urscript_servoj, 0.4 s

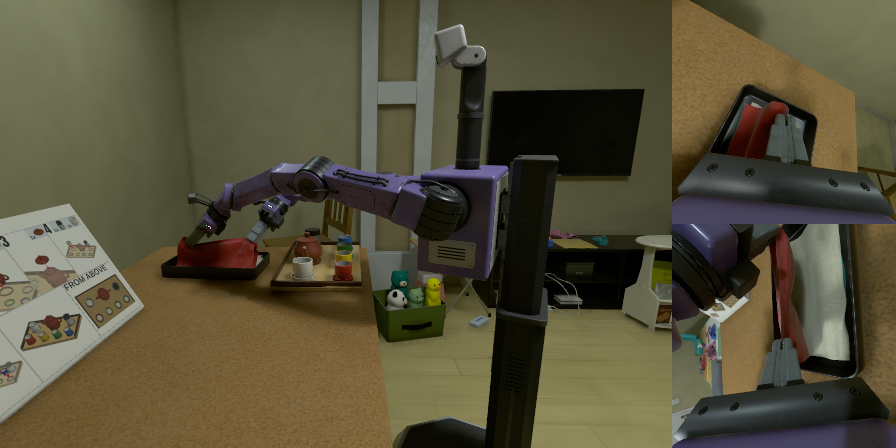R joints 90 -3 85 39 -32 -56 -158, 664 156 102, 17 77 -61, 38 -62 -68, 2. L joints 108 5 24 38 -51 -40 -98, 825 252 100, 71 20 -68, 50 -82 28, 2. Torso joints 676. Base. Camera -122 1046 410, 46 -86 -22, -88 -47 -1
servoj([1.5642, -0.0479, 1.4876, 0.6732, -0.5666, -0.9761, -2.7663]) # right
rq_move(250) # right
servoj([1.8803, 0.0895, 0.4177, 0.6659, -0.8849, -0.6927, -1.7149]) # left
rq_move(249) # left
set_torso([0.676])
set_base([0.000, 0.000, 0.0000])

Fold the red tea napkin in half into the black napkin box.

servoj([1.5502, -0.0520, 1.5158, 0.6250, -0.5339, -1.0429, -2.8148]) # right
rq_move(248) # right
servoj([1.8745, 0.0588, 0.3790, 0.6549, -0.8970, -0.6956, -1.6289]) # left
rq_move(248) # left
set_base([0.000, 0.000, -0.0005])
